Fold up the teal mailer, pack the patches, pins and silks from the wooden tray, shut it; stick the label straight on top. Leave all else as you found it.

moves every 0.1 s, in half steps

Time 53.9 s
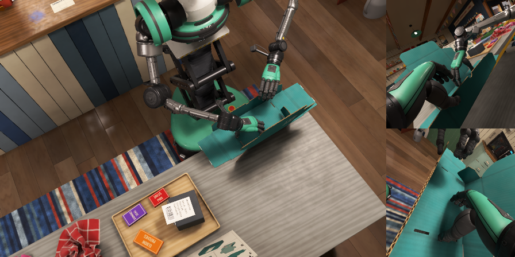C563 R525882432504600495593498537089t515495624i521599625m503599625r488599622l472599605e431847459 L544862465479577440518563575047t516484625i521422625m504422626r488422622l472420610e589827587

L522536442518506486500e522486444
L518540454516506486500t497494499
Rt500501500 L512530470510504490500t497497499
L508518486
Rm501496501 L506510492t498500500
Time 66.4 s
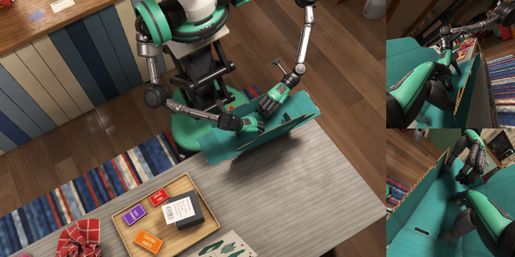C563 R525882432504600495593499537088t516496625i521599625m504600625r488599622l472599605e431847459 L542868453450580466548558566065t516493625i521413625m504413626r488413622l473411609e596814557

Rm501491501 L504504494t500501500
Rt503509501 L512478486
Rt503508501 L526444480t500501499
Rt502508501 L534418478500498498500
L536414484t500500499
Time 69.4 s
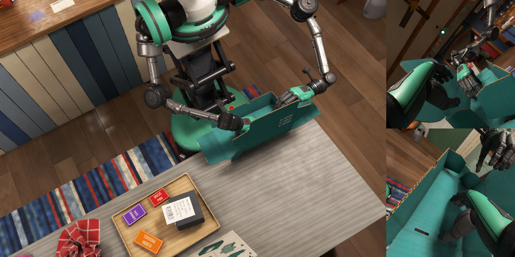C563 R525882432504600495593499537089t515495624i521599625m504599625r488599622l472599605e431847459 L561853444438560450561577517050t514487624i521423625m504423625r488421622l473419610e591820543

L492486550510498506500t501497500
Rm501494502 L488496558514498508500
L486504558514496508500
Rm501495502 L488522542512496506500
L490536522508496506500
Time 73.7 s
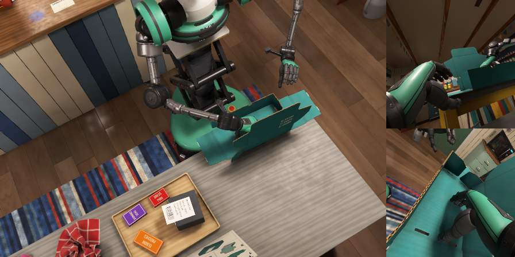C563 R525882432504600495593498537089t515495625i521599625m504599625r488599622l472599605e431848459 L569878490477526406480593530062t515492625i521415625m504415625r488414622l473412610e590825586

L484596476484458524500
L484582456486466522500
L490560444488476518500
L500536438492484514500
L504524440496490510500
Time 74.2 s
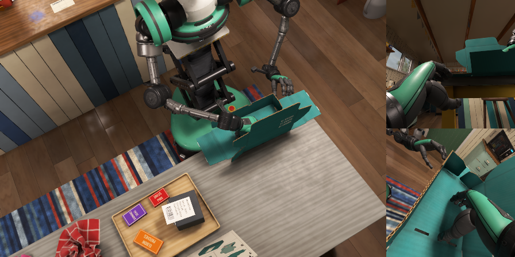C563 R525882432504600495593499537089t515495625i521599625m504599625r488599622l472599605e431847459 L568895481499512401458590511062t515492625i521415625m504415625r488414622l473412610e578847574

L506502452496498510500
L506476472492508510500
Rm501498502 L510452486496516506500e534460512
L514438484508526500500
L518434480520534494500i500497500
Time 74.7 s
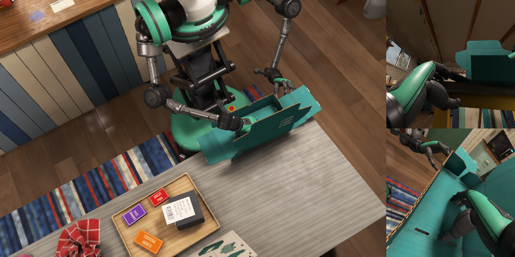C563 R525882432504600495593499536089t515496625i521599625m503599625r488599622l472599605e431847459 L569887475491510401454588513060t515492625i521418626m504415625r488414622l473412610e581843572

L518438478528538488500i500495500
Rt500502500 L516444482530540484500
L514448484528540478500i500496500
Rm502498501 L512450484526540474500
Rt500502501 L508454482524540470500i500496499
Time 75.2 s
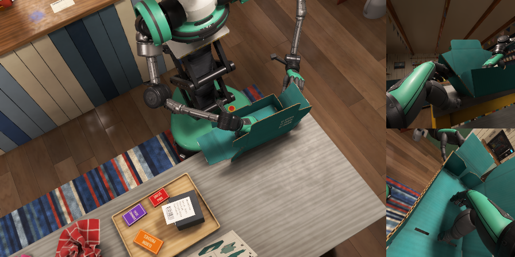C563 R525882432504600495593498536089t515495624i521599625m504599626r488599622l472599605e431847459 L571873472463536414478586546062t515492625i520415626m504415625r488414622l473412610e592822580

L504458478520540470500
Rt500503501 L500462474518540468500
L496464470514540468500i501497500
L496466468512542466500
Rt500502500m503498501 L492470466512542466500
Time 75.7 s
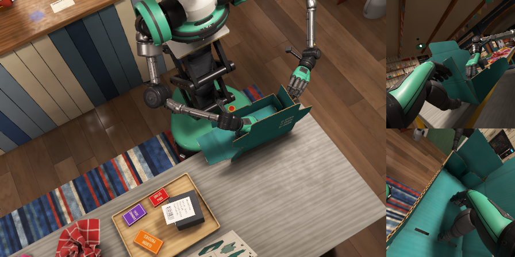C563 R525882432503600495593499536089t515496625i521599625m504599625r488599622l472599605e431847459 L570862467452559436520579558063t515492625i521413625m504415625r488414622l473412610e596812578

L488476464514542466500i501499501
L482480462514540466500
L482480462514540466500i501500500
L478484460514538464500
L474494456514536462500e502456438
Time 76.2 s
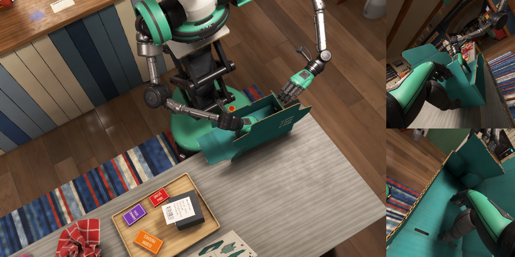C563 R525882432503600495593499536089t515495624i521599625m504599625r488599622l472599605e431847459 L566856460455580460560560552061t515492625i522417625m504415625r488414622l473412610e598806564

Rt500502500 L470504450514532460500i500496500
L470514448514528458500i500495500
Rt500502501m502499502 L472526450514524458500
L478536452514518458500
Rt500503501 L490546460504514476500i499498500
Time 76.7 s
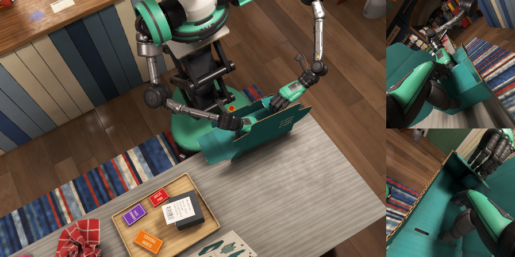C563 R525882432503600495593499536089t515495625i521599625m504599625r488599622l472599605e431847459 L559858451476594477585532541063t515492625i522413625m504415625r488414622l473412610e595797543

L504554474490510504500
L516564486480506530500i499500500
Rt500501500 L522564490474506540500i500502500
L520554492476504534500i500503500
Rt500501500m502498501 L514532492486502520500m500501501
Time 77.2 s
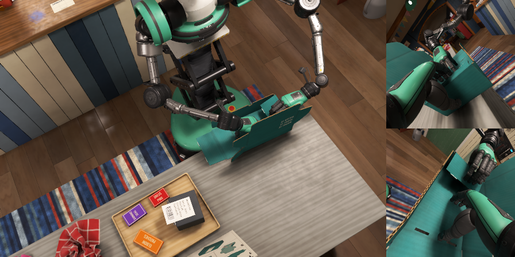C563 R525882432504600495593498536089t515496625i521599625m504599626r488599622l472599605e431847459 L560871447461586467583549528064t515492625i521412625m504414625r488414622l473412610e591812539

Rt500501500
Li500504500
Rt499500500 Lm500501500
L504508492502498498500t500498500i500502501r500503500l500501500
L502502488508498484500t500496500r500505500l500503500
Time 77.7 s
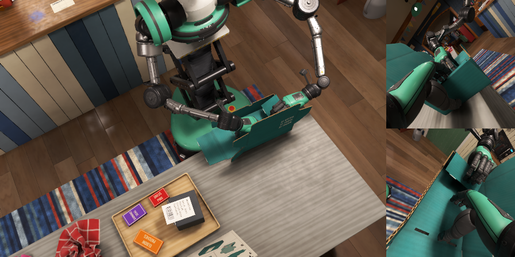C563 R525882432504600495593499536089t515495624i521599625m504599625r488599622l472599605e431847459 L561872446459584465581551527063t515492625i521413625m504414626r488415622l473413610e591814539

L500498482514496470500i500501500
L498498482518494460500t500493500i500505500m500502500l500503499
L498506486520492460500t500495500
L498512492520492460500t500494499i499506500m500503499r500502500l500503500
L500518494518494462500t500495499m500503499l500503500
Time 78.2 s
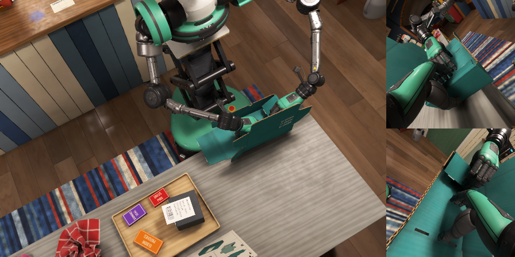C563 R525882432504600495593499536089t515495624i521599625m504599625r488599622l472599605e431847459 L561871445484596475590524536057t516487625i522415626m504416626r488419622l473417609e592801537

Rt500501500m503499501 L504522496510496474500t500495500i499505500m500504500r500503500l500504500
L508526496t500496500i500505500m500504500r500504500l500504500
L510526498t500495500i500505500m500504500
L512522498t500495500i500505500m500504500r500504500l500503500
L512518496t500495500i500505500r500503500l500503500
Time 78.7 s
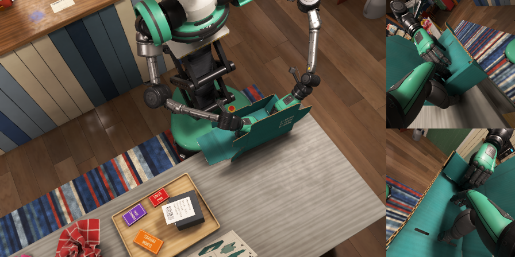C563 R525882432503600495593499536089t515495624i521599625m504599625r488599622l472599605e431847459 L562875446499598480591509540043t516480624i521421625m504422625r488425622l473423609e591799535

L510516496i500505500m500503500r500504500l500504500
Rt499502501 L510514496t500496499i500505499m500504499r500504500l500504500
L510512498t500496499i500505499m500504499r500504500l500504500
L510510498502500502500t500496499i500505499m500504500r500503500
L506508496t500496499
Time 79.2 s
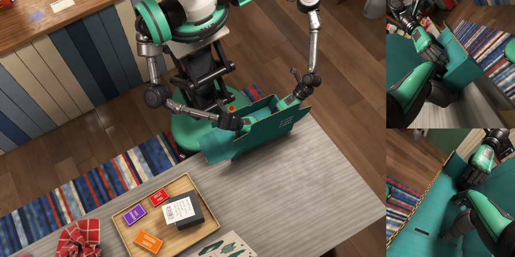C563 R525882432503600495593499536089t515496625i521599625m504599625r488599622l472599605e431847459 L563877447499598480591509540032t516474623i520427625m504427624r488429622l473428609e591800535

Lt500496499i500505500m500503500l500502500
R502506494500500500500t499501500 Lt500495500i500505500m500503500r500502499
Rm502498502 Lt500494499i500506499m500504499r500502499l500502500
R504506496 Lt500492498i500506499m500504499l500502500
Rt500499499m499500500 Lt500491498i500507499m500504499l500503500
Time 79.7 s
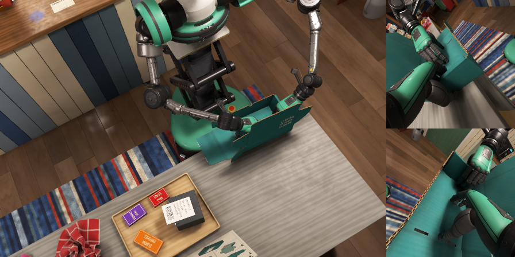C563 R525881432504600495593498536088t515496625i521599625m506598626r488599622l472599605e431847459 L564878446498598481591509540025t516470623i521430625m504431625r488432621l473431609e591800535

Lt501490498m500504500
Rm499501499 Lt501489498i500507499r500501500
R500514496t500499500m499501500 L500502496t501487496i500508498m500505499l500502500
R500524496m499501500 L498502498498500500500t501485496i500510498m500506499l500502500
R500528496m498502500 Lt501484495i500511498r500501500l500502500
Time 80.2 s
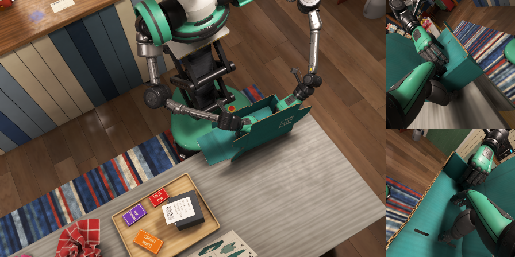C563 R525882432504600495593498536088t515495624i521599625m505597625r488599622l472599605e431847459 L563877446498598481591509540022t516469623i521432625m504432625r488432621l473434609e592800536

Rt501500500 L502504498t502482494m500507498
Rm498504500 L506506498t502480493i500512497m500507498r500501500l500502500
L508508498t502479493m500508498r500502500
Rt502501501m498505501 L510508498t502479492i500513496
L510508498t502478492i499514496m501509497l500501500
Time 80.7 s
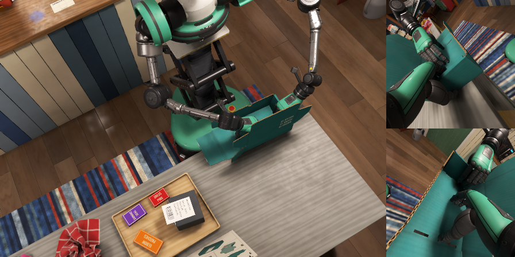C563 R526882432504600494593499536090t514494624i521599625m504598625r488599622l472599605e432847459 L564877447498598479591510540018t515466623i521433625m504434626r488434621l473436609e592800537

L508508498502500502500t503478492i499515496m501509497r500502500l500502500
Rt502501500
Lt503477490i500515495m500509497r500502500l500502500
Rm498505501 Lt503476490i500515495m500509497r500503499
hold
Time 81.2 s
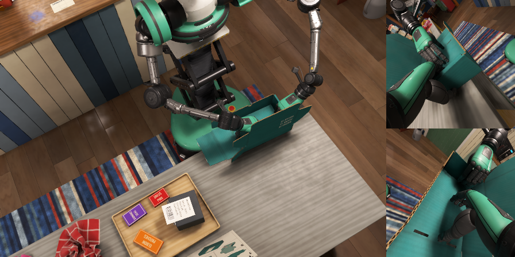C563 R526882432504600494593499537090t514494624i521599625m504598625r488599622l472599605e432847459 L565878448498598480591510540008t515462622i521439624m504439624r488437621l473438609e592801537

Lt504475489i499513496m500507498r500502499l500502500
Lt504475488i499512496m500506498
Rt502502501m498506501 Lt504474487i500513495m500507498r500501500
Lt505473486i500514494m501508497l500502499
L500504494496502500500t504475488i500513495m501507497
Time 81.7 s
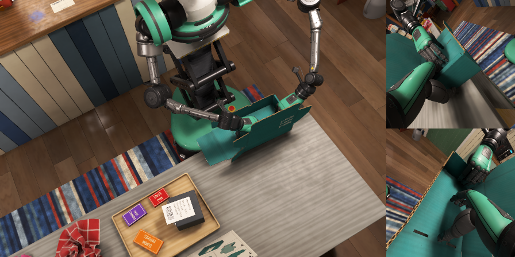C563 R526882432504600494593498537091t515494625i521599625m503600625r488599622l472599605e431847459 L565878448498598480591510540004t515460622i521442624m504441624r488439620l472440609e592801537

Rt502502500 L500498498482502498500t503482492i499509497m501505498l500501500
L498494502468502496500t502486495i500506498m500503499r500499501
Rt502502500m500502500 L500492502460504496500t502490497i500505499
Rm500501501 L500492500458506496500t502492497i500504499m500502499
L500498496458508498500t501493498i500502500m500501500
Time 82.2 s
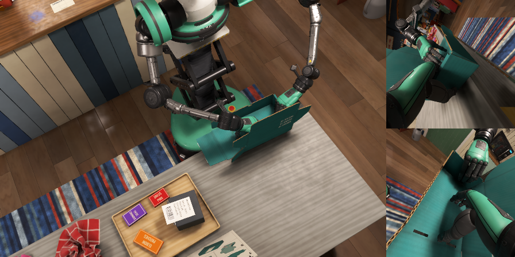C563 R526882432504600494593498536092t515494624i521599625m503602625r488599622l472599605e431847459 L565876448500590456593516534006t517462623i521442625m504441625r488438621l472440609e596804548

Rt502503501m500500501 L502506494464506498500t500494498
Rm500499501 L502518494478504500500t498494498i500501500l501501500
L502528494t498494498m499500500
Rm501498501 L502536494t497495498
L502540494i500500499m500501500
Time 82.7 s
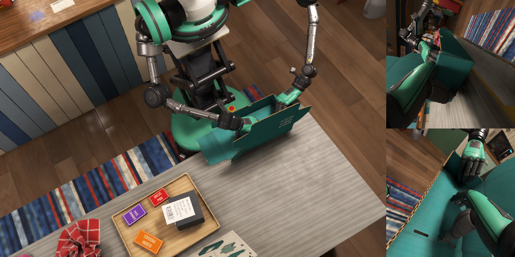C563 R526882432504600494593498536092t515494624i521599625m503602625r488599622l472599605e432847459 L565877448500581441594520528007t516464623i521442625m504442625r488438621l473440610e596810553

Rm502497500 L502538494t500495499i500501500l500501499
Rt503503501
Rm502496500 Li500501500
Rm502496501 Ll500499500
Rt503504501m502495501
